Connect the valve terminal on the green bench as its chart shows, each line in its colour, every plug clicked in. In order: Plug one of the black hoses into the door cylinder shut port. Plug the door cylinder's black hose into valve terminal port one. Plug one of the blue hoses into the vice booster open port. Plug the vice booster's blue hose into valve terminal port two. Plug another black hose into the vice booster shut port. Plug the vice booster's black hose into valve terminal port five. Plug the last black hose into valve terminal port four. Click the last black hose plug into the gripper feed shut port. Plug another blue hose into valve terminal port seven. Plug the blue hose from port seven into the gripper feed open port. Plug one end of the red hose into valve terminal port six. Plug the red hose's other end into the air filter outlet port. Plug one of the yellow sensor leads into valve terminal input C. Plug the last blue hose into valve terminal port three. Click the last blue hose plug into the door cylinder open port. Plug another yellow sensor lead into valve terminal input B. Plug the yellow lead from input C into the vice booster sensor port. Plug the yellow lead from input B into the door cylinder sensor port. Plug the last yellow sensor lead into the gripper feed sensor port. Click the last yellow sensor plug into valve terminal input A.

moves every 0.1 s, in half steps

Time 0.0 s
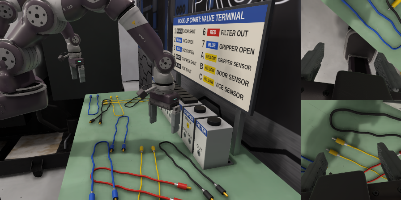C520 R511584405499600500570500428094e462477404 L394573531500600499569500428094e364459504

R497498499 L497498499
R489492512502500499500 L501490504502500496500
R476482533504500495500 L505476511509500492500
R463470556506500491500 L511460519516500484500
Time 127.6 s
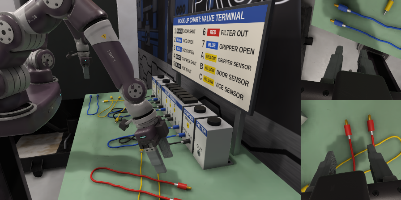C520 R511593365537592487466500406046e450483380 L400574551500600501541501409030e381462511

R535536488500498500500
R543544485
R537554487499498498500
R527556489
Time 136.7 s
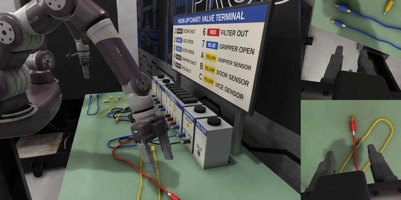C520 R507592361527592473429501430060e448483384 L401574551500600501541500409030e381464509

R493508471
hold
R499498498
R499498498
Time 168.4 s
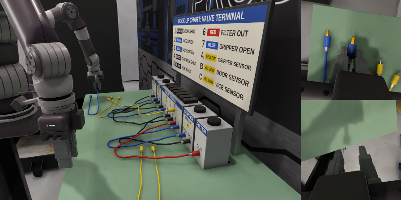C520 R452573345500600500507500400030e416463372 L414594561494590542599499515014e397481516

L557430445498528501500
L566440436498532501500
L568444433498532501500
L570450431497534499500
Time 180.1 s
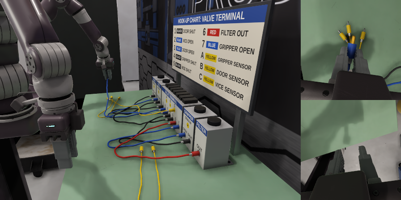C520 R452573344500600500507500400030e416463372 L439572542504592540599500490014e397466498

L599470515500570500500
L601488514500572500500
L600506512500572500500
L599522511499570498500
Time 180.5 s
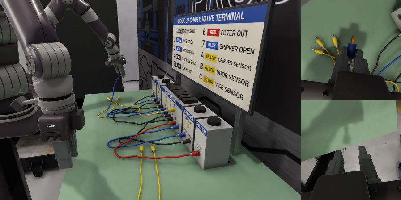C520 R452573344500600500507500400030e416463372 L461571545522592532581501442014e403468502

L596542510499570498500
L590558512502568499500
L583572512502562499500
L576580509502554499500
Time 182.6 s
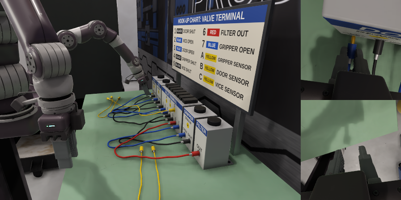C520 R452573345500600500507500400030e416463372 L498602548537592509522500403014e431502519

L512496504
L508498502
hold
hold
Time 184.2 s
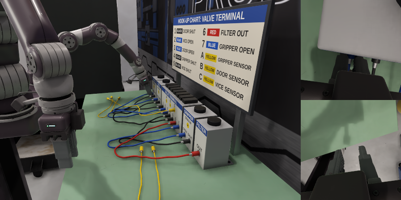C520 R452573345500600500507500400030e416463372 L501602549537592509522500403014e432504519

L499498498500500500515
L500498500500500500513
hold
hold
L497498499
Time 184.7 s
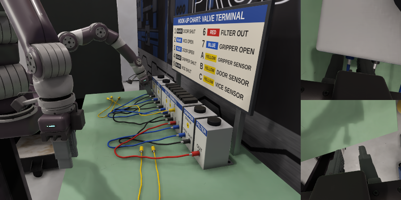C520 R452573345500600500507500400030e416463372 L501602549537592509523501403027e432504519

hold
hold
hold
L486478497500498500503
L469454494500494500500
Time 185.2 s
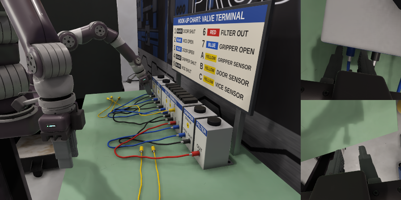C520 R452573345500600500507500400030e416463372 L500600549537592510524501403030e432503519

L450434490498482501500
L433428490498470504500
L418434490496454508500
L411450490494440509530
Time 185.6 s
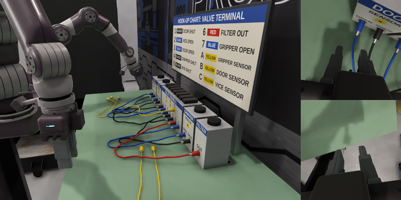C520 R452573344500600500507500400030e416463372 L485586547531594517548500412044e423487514

L411468490494434509500
L408482489494434509500
L407498488493434507500
L407512488490432507500
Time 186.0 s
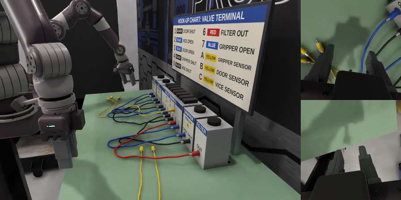C520 R452573344500600500507500400030e416463372 L466584544516596524583499445060e416478509

L407530488489432505500
L412542487491434504500
L427542489492448503500
L448530491495464503500
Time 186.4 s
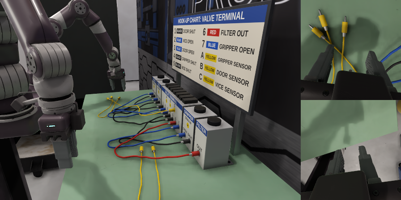C520 R452573345500600500507500400030e416463372 L451591542505597522598499481060e413478510

L473516496497482502500
L489504498498494501500
hold
hold
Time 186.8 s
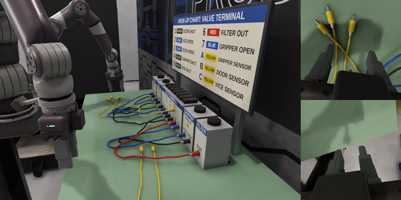C520 R452573345500600500507500400030e416463372 L448593542502598521599500490060e414478510

L498510511500500500470
L498524523
L499538534497500499500
L498546540497500499500
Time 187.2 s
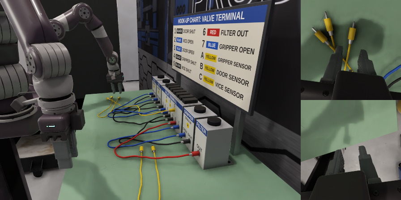C520 R452573344500600500507500400030e416463372 L448599547502598520599500490030e416482514

L498554537
L498556526500500500500
L499544513
L499528503
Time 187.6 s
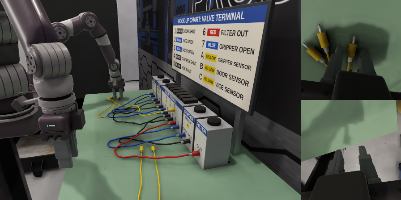C520 R452573345500600500507500400030e416463372 L448610552502598519599500490030e419492521

L499514498
L500506500
L498502501
hold
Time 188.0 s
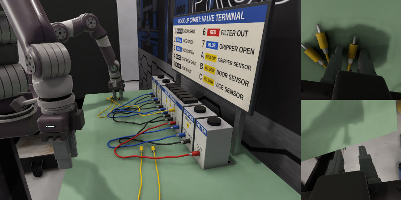C520 R452573344500600500507500400030e416463372 L448611551502598520599500490030e420493521

hold
hold
L499504503
L501504504499500498470
hold
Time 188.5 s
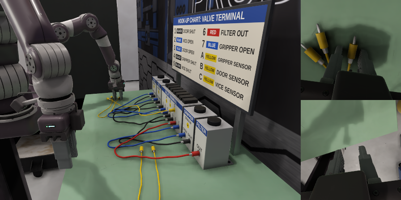C520 R452573344500600500507500400030e416463372 L448611551502598519599500490031e420493522

hold
L502504503
L502500503
L502480503
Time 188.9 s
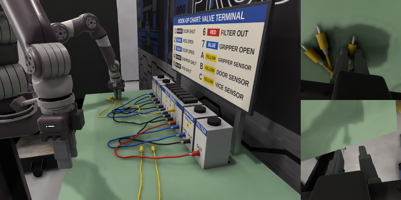C520 R452573344500600500507500400030e416463372 L448611552502598519599500490013e420493522

L501452502502504499500
L505422489502508499500
L512408475500514500500
L526412456499520498500
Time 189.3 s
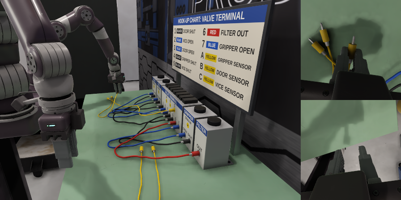C520 R452573345500600500507500400030e416463372 L450597550504598520599499484013e415483517

L536422439499524498500
L544432429499526498500
L548436424497528499500
L550444420496530498500
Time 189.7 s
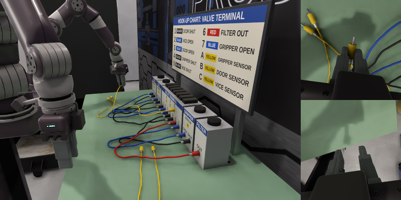C520 R452573345500600500507500400030e416463372 L459582536509598519594498466013e412474505

L553450418496530498500
L556462414498532497500
L556472412498534497500
L558484408495536496500
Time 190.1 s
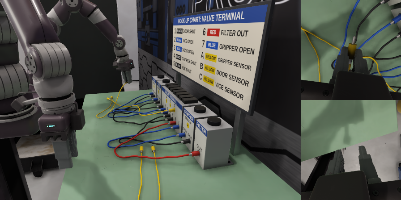C520 R452573344500600500507500400030e416463372 L471574518515598515584496446013e412471496

L559494405495536496500
L559498405495534496500
L560500407495534496500
L557504406495536496500
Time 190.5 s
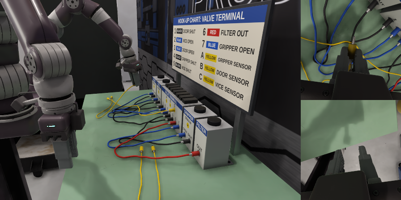C520 R452573344500600500507500400030e416463372 L484573499520598508568493427013e418474489

L557506406496536498500
L557508406496534498500
L558512408495534496500
L558518408495536496500
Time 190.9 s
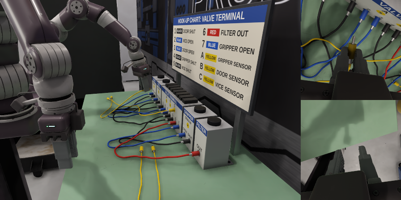C520 R452573344500600500507500400030e416463372 L496575479522598501547490412013e426480482

L559524412496534498500
L562540427494530499500
L560554445494526499500
L547554473496518498500
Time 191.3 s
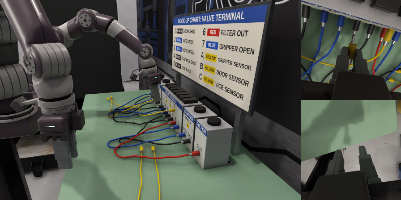C520 R452573344500600500507500400030e416462372 L509583464521598493527488404013e436494476

L530542494498510497500
L512522504
L501506502
hold
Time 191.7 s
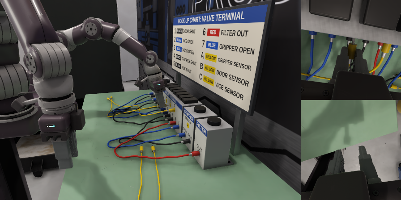C520 R452573344500600500507500400030e416462372 L514589463522597492522487403013e440500476

hold
L498498497
L497496495
L498496497
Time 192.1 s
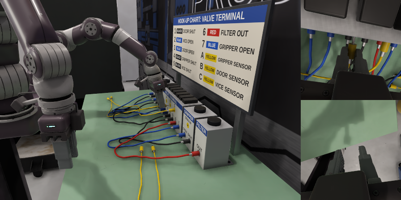C520 R452573344500600500507500400030e416462372 L513589462522597492522487403013e440500475

L500498500
L507498503
L511498505
L513498505
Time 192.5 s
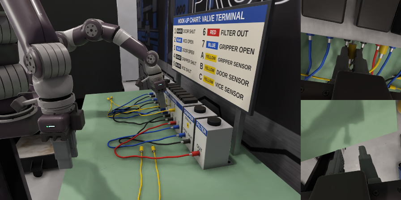C520 R452573344500600500507500400030e416462372 L515589462522597492522487403013e441502475

L512498507
L508498504
hold
hold
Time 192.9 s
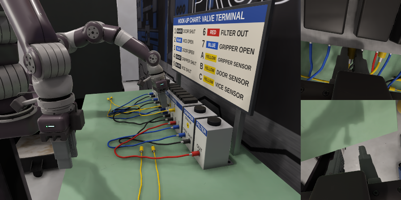C520 R452573344500600500507500400030e416463372 L516589463521597492522487403013e442504476

L512498504
L522498507
L521500505
L521500505
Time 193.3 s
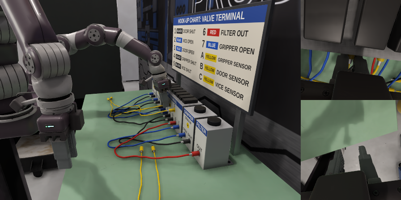C520 R451573344500600500507500400030e416463372 L518589463521597491522487403013e443507476

hold
hold
hold
L504500502
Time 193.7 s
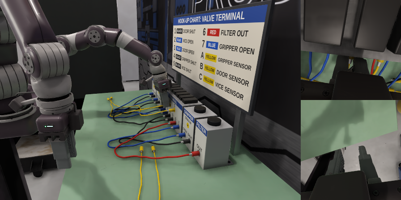C520 R451573344500600500507500400030e416463372 L519589463520598491522487403013e443508476

L496500501
hold
L498498501500500500514
hold
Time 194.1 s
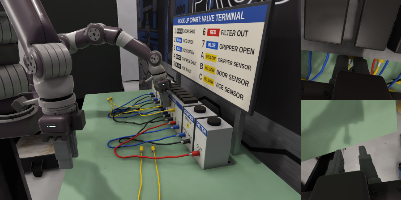C520 R452573344500600500507500400030e416463372 L519589463522597492522487403026e443506476

hold
hold
hold
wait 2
L476488497500496500503
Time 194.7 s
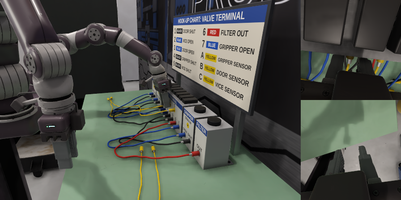C520 R452573344500600500507500400030e416462372 L519589463522597492522487403027e443506476

L453478495500492500500
L430470511502478499500
L414472534502462499500
L412480559503450501500
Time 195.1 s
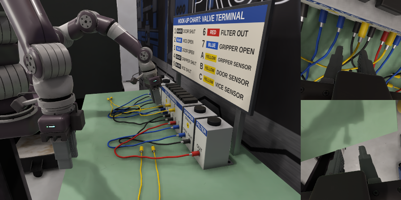C520 R452573344500600500507500400030e416462372 L508585464523597495533487407030e434491476

L419490576502444503530
L424496585502442503500
Re500502500 L427498588502440503500e472460526
L425498586503440505500
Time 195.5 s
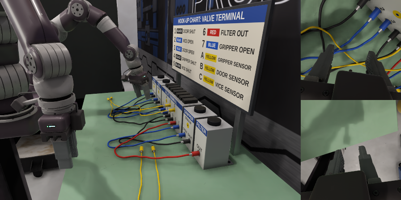C520 R452573344500600500507500400030e416463372 L490583482522597507572489431060e426480481

L425498586503440505500
L425498586503440505500
L423498586503440505500
L423500586503440505500
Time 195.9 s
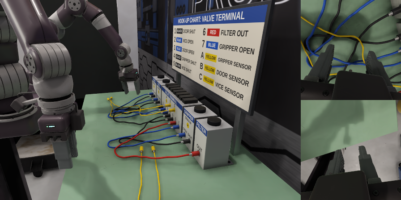C520 R452573344500600500507500400030e416463372 L475583500514598516594492467060e420475487

L423502586502440503500
L424506585501440504500
L424512585501440504500
L425520582502440506500
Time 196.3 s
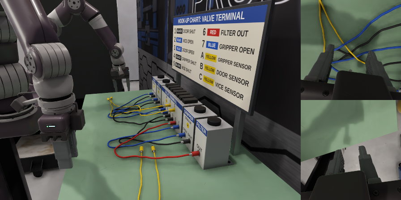C520 R452573344500600500507500400030e416463372 L459585517503598520599495510060e416474496

L427524581502442506500
L425528579501442504500
L428530575499444503500
L442524561499456503500
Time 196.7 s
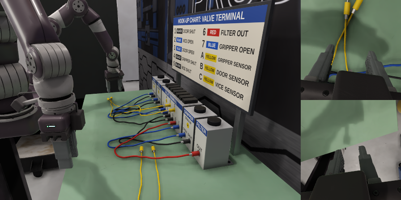C520 R452573344500600500507500400030e416463372 L444591533492598518587498549060e414476506

L459516542501468504500
L478508522
L493502507503494501500
hold
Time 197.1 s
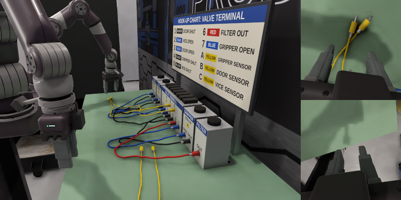C520 R452573345500600500507500400030e416463372 L439593539487598517579500562060e414478511

L498498501500500500500
hold
hold
L486508514500504500461
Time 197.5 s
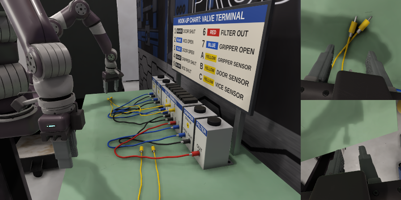C520 R452573345500600500507500400030e416463372 L439593539487598517579500562060e414478511

L474520530499508498500
L461532546499512498500
L452542554499512498500
L457556551499512498500
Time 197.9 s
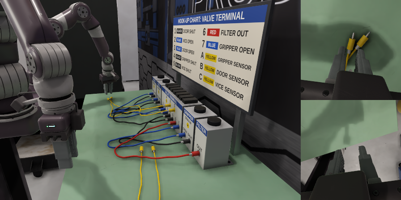C520 R452573345500600500507500400030e416463372 L432600548489598516583500556021e412482518

L468562538499510498500
L483548521
L493528507
L496518501
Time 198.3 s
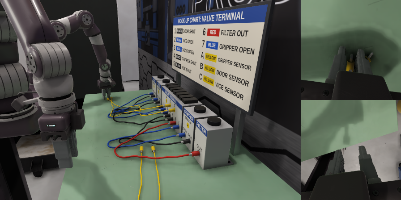C520 R452573345500600500507500400030e416463372 L428610553491598516585500552021e413490525

L500508500502500499510
L504502502
L505504504500500500514
L509504503
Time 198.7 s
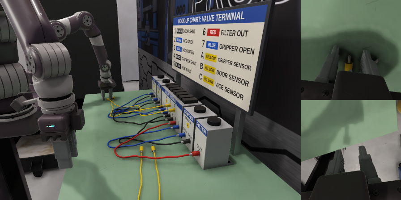C520 R452573344500600500507500400030e416463372 L428611554491598517585499552040e413491526

L512504499
L516502494500500500500
L515502487502500499491
L513502477
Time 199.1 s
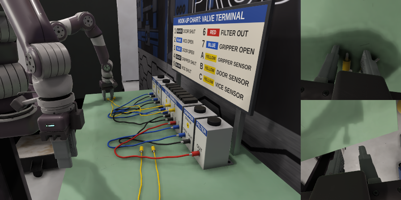C520 R452573345500600500507500400030e416463372 L430611553489598517586500552037e415491525

Re500502500 L515504468501498497488e515498487
L511504466
L505506468
L502506477
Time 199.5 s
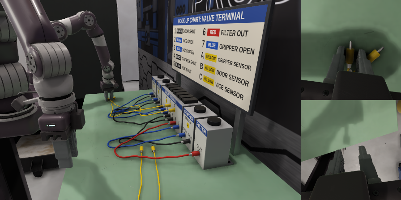C520 R452573345500600500507500400030e416463372 L433611548490598518586499552024e417490521

hold
hold
hold
L498506494497500499500
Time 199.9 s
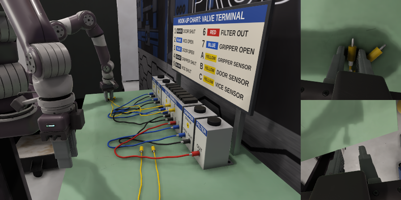C520 R452573345500600500507500400030e416463372 L433611547490598518585499552024e417490521

hold
hold
hold
L501504494499488498500
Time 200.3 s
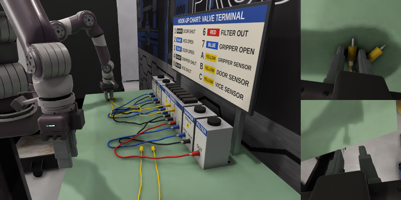C520 R452573345500600500507500400030e416463372 L433611547490598517586500552024e417490521

L504502495499478498500
L505502497499484498500
L503502498499494498475
hold
